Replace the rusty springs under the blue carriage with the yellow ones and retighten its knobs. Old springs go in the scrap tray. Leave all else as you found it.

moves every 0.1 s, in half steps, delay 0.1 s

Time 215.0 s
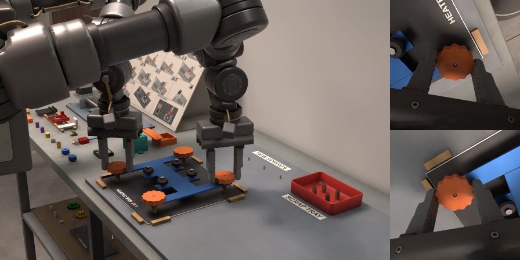C521 R517641538500600500401500483046e515542483 L458641551500600500405500531046e462545606

R500500500500616500500 L499500499501616499500
R500500500500618500500 L499500499501618499500e501494499
R500500500500618500500 L499500499500620500500
R500500500500618500500e501506499 L499500499500618500500
R500500500500618500500 L499500499500616500500
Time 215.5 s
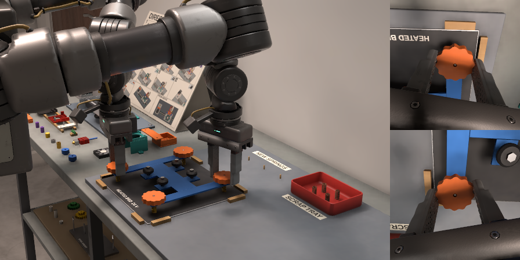C521 R517641538500600500433500574046e517548481 L458641551500600500475500597046e462545605

R500500500500616500500e499492501 L499500501500616500500e500494497
R500500500500616500500 L499500501500618500500
R500500500500618500500e499494501 L499500501500618500500
R500500500500616500500e500500500 L499500501500616500500
R500500500500618500500e499494501 L499500501499618499500
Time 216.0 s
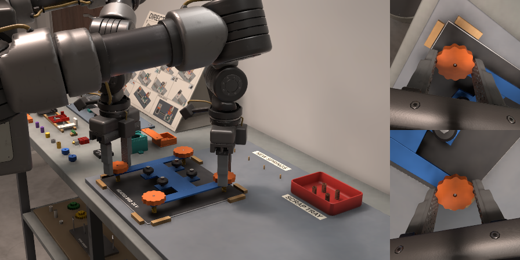C521 R517641538500600500527500596046e517548481 L458641551500600500568500573046e462544605

R500500500500618500500e500500500 L499500501499616499500
R500500500500618500500e500500500 L499500501500618500500
R500500500500616500500e500500500 L499500501501618499500
R500500500500616500500e500500500 L499500501501616499500
R500500500500616500500e500500500 L500500500501616499500
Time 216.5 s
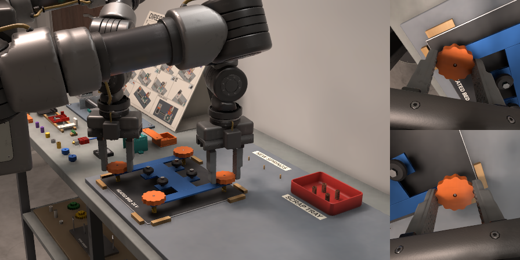C521 R517641538500600500596500528046e517548481 L458641551500600500598500480046e462544605

R500500500500618500500e501506499 L500500500501618499500
R500500500500618500500e499496501 L500500500500618500500
R500500500500594500500 L500500500500592500500
R500500500500550500500 L500500500500550500500
hold
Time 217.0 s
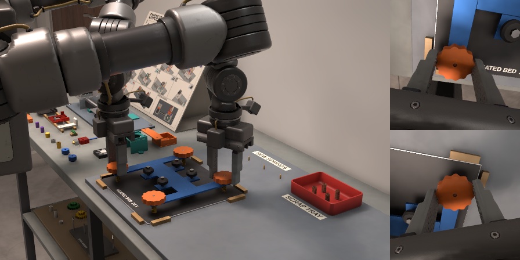C521 R517641538500600500579500438046e517548481 L458641551500600500541500409046e462543605

hold
hold
R500500500500500500510 L500500500500500500510
R500500500500500500509 L500500500500500500509
hold
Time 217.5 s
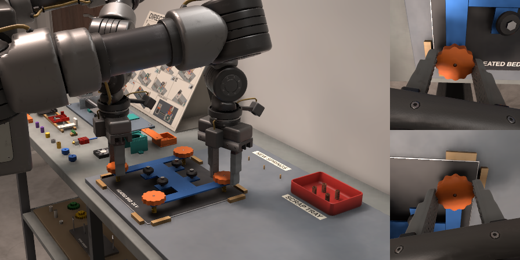C521 R517641538500600500574500433046e517548481 L458641551500600500535500406047e462543605

hold
R500500500500476500500 L500498500500476500500
R500500500500434500500e496482504 L500498500500432500500
R500500500500400500500 L500500500500398500500
R499498501500386500500 L499500501500386500500
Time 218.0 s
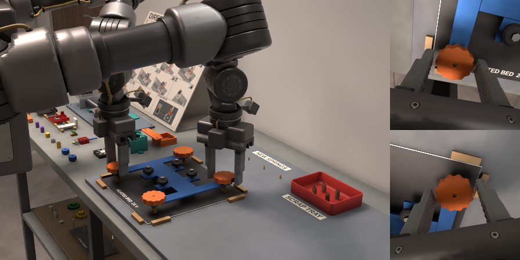C521 R517641537500600500585500448055e517547482 L458641551500600500552500415055e462543605

R499498501500382500500e490472510 L500500500500384500500e501498499
R500500500500384500500 L500500500500384500500
R500500500500382500500 L500500500500382500500
R499500499500384500500e489472511 L499500499500384500500
R500498500500382500500 L499500499500382500500
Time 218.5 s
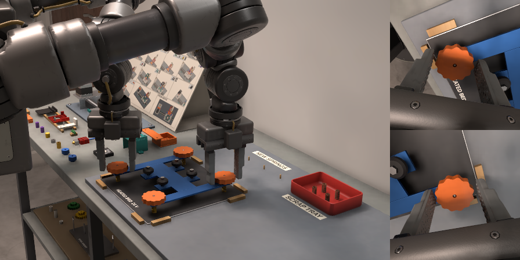C521 R517641538500600500585500552055e515541484 L458641551500600500600500507055e462544605

R500500500500384500500 L500500500500382500500e500498500
R500500500500382500500e496492504 L499500501500382500500
R499500499501384499500 L500500500500384500500
R500498500501384499500e500500500 L500500500500384500500
R501498499500384500500e503504497 L500500500500382500500
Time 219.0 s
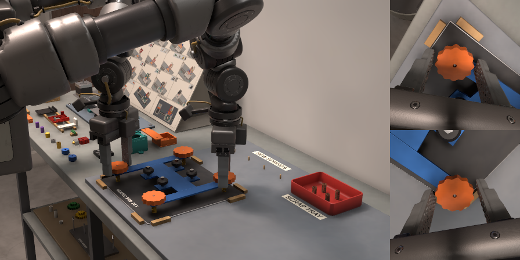C521 R517641538500600500502500600055e513536486 L458641551500600500548500588055e462544605

R500500500500382500500 L500500500500382500500
R500500500500382500500e501502499 L500500500500384500500
R500500500500382500500 L500500500500382500500
R500500500500384500500e501502499 L500498500500382500500e499498501
R500500500500384500500 L500498500500384500500
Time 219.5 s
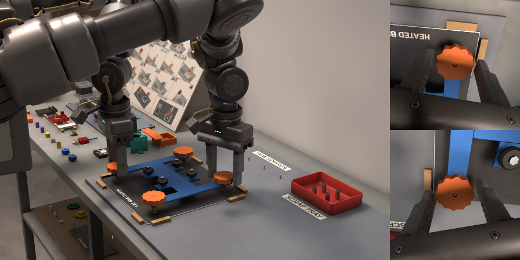C521 R517641538500600500416500555055e513536486 L458641551500600500451500587055e462545606

R499500499500384500500e503506497 L500500500500384500500
R500498500500382500500 L499500499500384500500
R500500500500382500500e503504497 L499500499500382500500e500498500
R500500500500384500500e501502499 L500500500500384500500
R499500499500384500500e503504497 L500500500500384500500
